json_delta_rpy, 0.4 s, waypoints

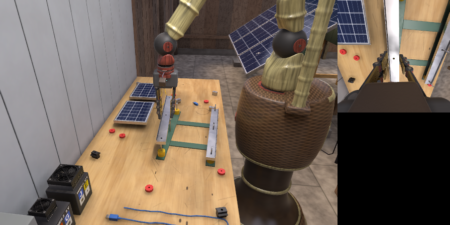R 461 302 111, 0 0 -100, -96 -28 0, 33. Base. Camera 136 1117 584, 32 -82 -47, -93 -36 -1

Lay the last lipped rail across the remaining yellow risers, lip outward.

{"arm": {"position": {"x": -6.6, "y": -28.0, "z": -4.1}, "rotation": {"roll": -0.1, "pitch": 0.1, "yaw": -6.5}, "grip": 0.16}, "base": {"forward": 0.3, "left": 0.7, "turn_left": 0.0}}
